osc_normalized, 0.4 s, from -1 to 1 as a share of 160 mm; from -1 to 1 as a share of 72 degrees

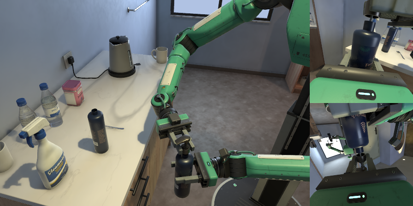R 536 -231 332, 46 88 -9, -88 47 1, 29. L 553 -244 221, 78 -63 1, -63 -78 -1, 55. Camera 951 36 850, -59 -56 -58, -69 73 0

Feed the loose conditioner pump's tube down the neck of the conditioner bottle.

[0.001, 0.000, -0.019, 0.002, 0.000, -0.002, 0.56, 0.000, 0.000, 0.000, 0.000, 0.000, 0.000, 0.10]
